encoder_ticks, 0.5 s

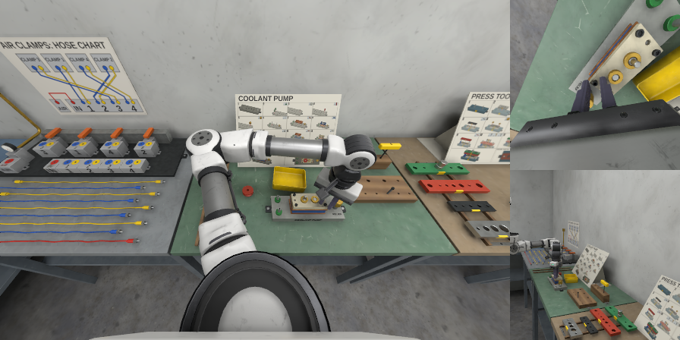R joints -26 91 83 128 85 95 116, 535 -234 81, 0 0 -100, 62 78 0, 19. Torso joints 632. Base. Head 0 49. Camera 248 0 571, 66 0 -75, 0 -100 0
1757,3078,2994,3506,3019,3128,3364,19,632,0,0,2048,2048,2602

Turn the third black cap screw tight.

1754,3086,3013,3509,3026,3111,2585,19,640,0,0,2048,2048,2602
